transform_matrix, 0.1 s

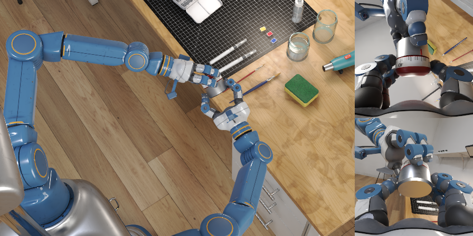R 608 126 944, 8 97 22, 97 -13 22, 54, tips 0 -38 116, 15 38 118, -16 38 118. L 604 171 965, 67 -64 -38, -1 50 -87, 54, tips 0 38 115, 15 -39 117, -15 -38 117. Camera 139 -582 2451, 19 42 -89, 83 -55 -8
right matrix: -0.246 0.966 0.083 0.608 -0.192 -0.132 0.972 0.126 0.950 0.223 0.218 0.944; gripper: 0.054; thumb: 0.000 -0.038 0.116; index: 0.015 0.038 0.118; middle: -0.016 0.038 0.118
left matrix: -0.743 -0.012 0.669 0.604 -0.585 0.496 -0.641 0.171 -0.325 -0.868 -0.376 0.965; gripper: 0.054; thumb: 0.000 0.038 0.115; index: 0.015 -0.039 0.117; middle: -0.015 -0.038 0.117

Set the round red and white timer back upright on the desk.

right matrix: -0.246 0.966 0.083 0.608 -0.193 -0.133 0.972 0.125 0.950 0.223 0.219 0.944; gripper: 0.057; thumb: 0.000 -0.040 0.116; index: 0.015 0.041 0.118; middle: -0.016 0.040 0.117
left matrix: -0.743 -0.012 0.669 0.604 -0.585 0.497 -0.641 0.171 -0.325 -0.868 -0.376 0.965; gripper: 0.039; thumb: 0.000 0.029 0.113; index: 0.014 -0.029 0.115; middle: -0.015 -0.030 0.116
